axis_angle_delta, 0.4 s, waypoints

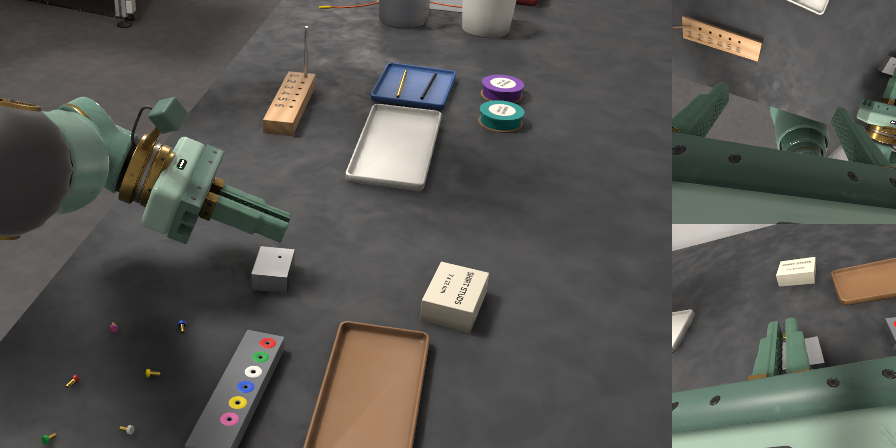R 566 -7 59, 94 -2 -35, -2 -100 0, 6. L 526 241 242, 0 0 -100, 0 -100 0, 110. Camera 679 -782 563, -6 84 -54, 100 9 3

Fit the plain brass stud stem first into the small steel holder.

right position: -0.3 0.0 -0.5; rotation: -0.06 -0.99 0.16 6.2; gripper: 0.4
left position: 0.0 0.0 0.0
